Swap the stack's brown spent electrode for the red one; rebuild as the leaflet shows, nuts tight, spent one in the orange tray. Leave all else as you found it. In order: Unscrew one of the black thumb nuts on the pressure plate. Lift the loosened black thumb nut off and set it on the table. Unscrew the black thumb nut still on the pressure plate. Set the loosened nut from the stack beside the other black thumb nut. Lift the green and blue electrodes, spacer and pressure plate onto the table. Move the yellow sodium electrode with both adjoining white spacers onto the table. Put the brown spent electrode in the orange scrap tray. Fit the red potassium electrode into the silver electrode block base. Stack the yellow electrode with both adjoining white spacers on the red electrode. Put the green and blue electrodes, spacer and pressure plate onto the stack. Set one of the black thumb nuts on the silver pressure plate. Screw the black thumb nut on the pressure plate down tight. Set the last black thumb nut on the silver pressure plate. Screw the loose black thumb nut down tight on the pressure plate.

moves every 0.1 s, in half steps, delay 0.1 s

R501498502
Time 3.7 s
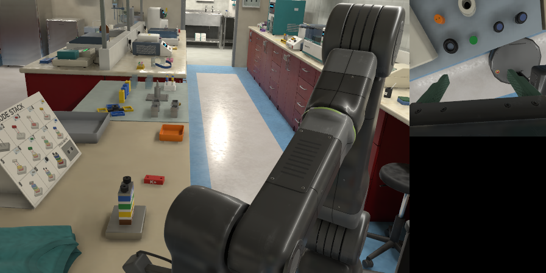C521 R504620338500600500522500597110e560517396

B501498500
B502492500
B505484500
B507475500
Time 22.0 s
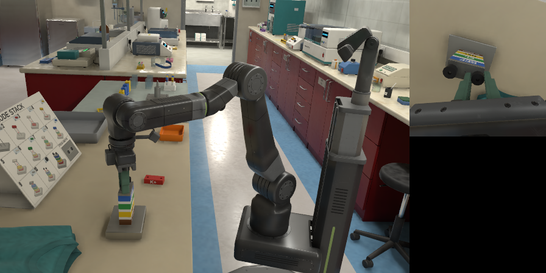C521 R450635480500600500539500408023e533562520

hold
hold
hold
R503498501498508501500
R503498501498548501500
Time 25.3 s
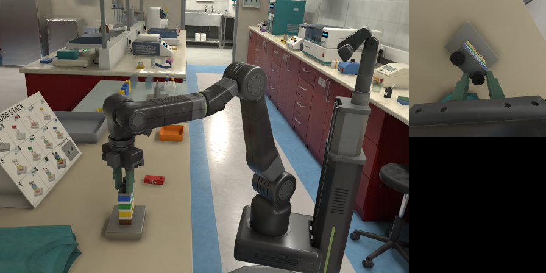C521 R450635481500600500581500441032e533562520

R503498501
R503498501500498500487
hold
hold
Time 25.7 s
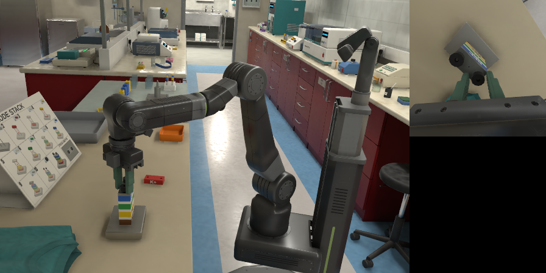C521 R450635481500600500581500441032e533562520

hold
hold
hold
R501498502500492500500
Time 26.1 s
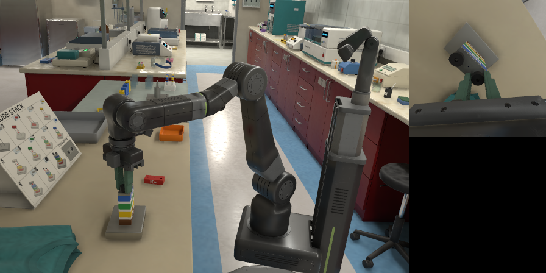C521 R450635480500600500581500442023e533562520

R501498502500452500495
R501498502500408500500
R501498502498388501500
R501498502498384501500
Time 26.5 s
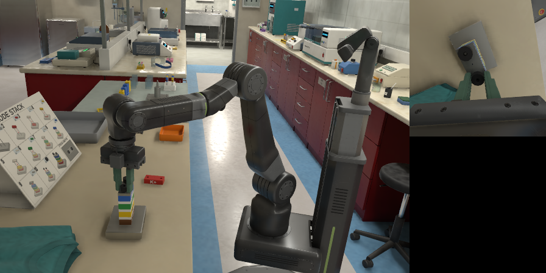C521 R450635480500600500600500495023e533562520

R501498502500382500500
R501498502500382500500
R501498502500384500500
R501498502501384502500
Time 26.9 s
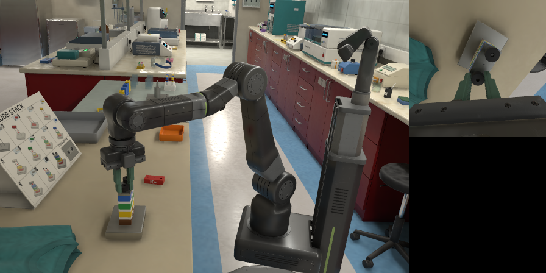C521 R450635480500600500567500574023e533562520

R501498502501382502500
R501498502500382500500
R501498502500384500500
R501498502500384500500
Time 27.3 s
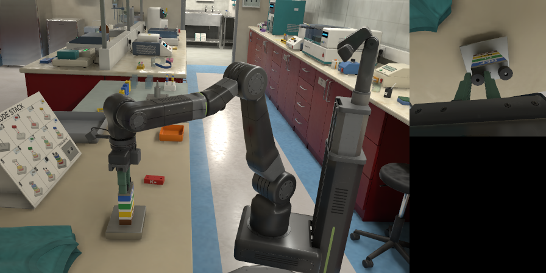C521 R450635480500600500486500599023e533562520

R501498502500382500500
R501498502500382500500
R501498502500384500500
R501498502500384500500
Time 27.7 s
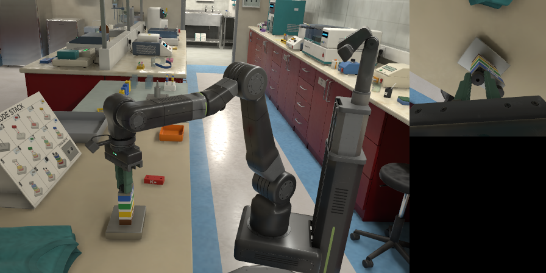C521 R450635481500600500414500552023e533562520

R501498502500382500500
R501498502500382500500
R501498502500384500500
R501498502500384500500
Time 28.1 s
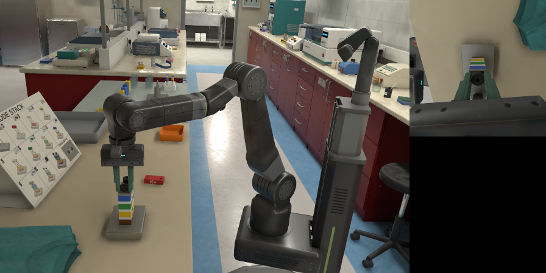C521 R450635481500600500406500467023e533562520

R501498502500382500500
R501498502500382500500
R501498502500384500500
R501498502500384500500
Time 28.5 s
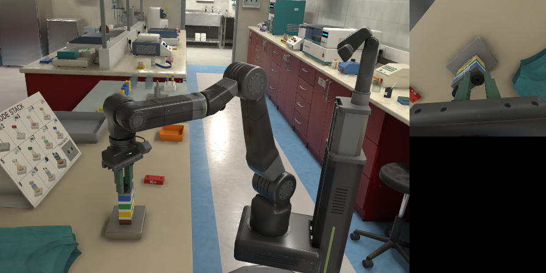C521 R450635480500600500466500406023e533562520

R501498502500382500500
R501498502500390500500
R501498502500432500500
hold
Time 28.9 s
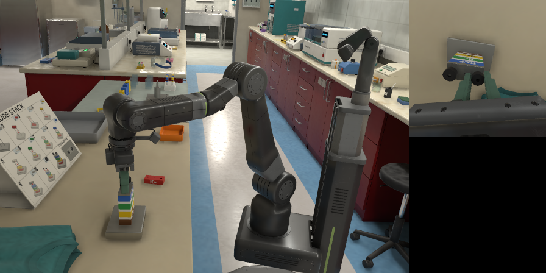C521 R450635480500600500537500407023e533562520

hold
R501498502500500500500
R501498502500500500510
R501498502500500500509
hold
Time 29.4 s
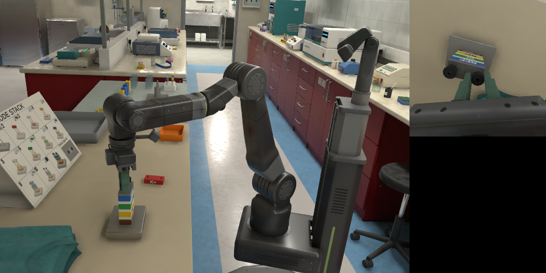C521 R450635481500600500538500408033e533562520

hold
R503498501500508500500
R503498501500548500500
R503498501500592500500
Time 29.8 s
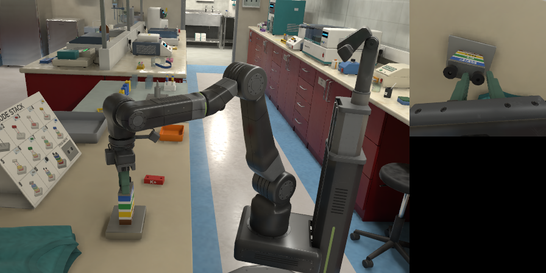C521 R450635481500600500524500403032e533562520

R501498502498614501500
R501498502500618500500
R503498501500616500500
R503500501500616500500
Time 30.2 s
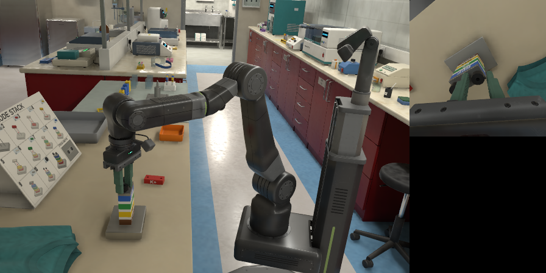C521 R450635480500600500442500419032e533562520

R503498503500618500500
R501498502500618500500
R501498502500616500500
R501500502500616500500
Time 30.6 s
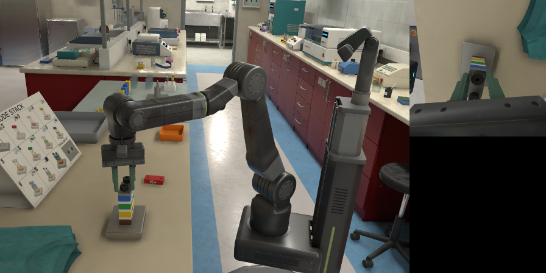C521 R450634481500600500400500494032e533562520

R503500501500616500500
R503498501500616500500
R503498501500618500500
R501498502500618500500
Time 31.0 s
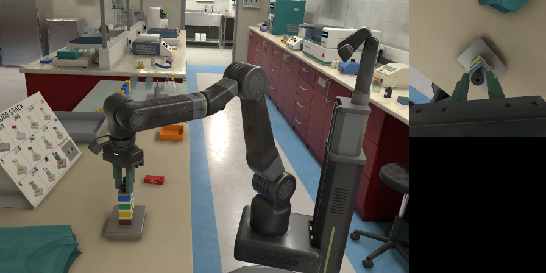C521 R450635481500600500432500573032e533562520

R501498502500616500500
R501498502498616501500
R503498501498618501500
R503498501500618500500
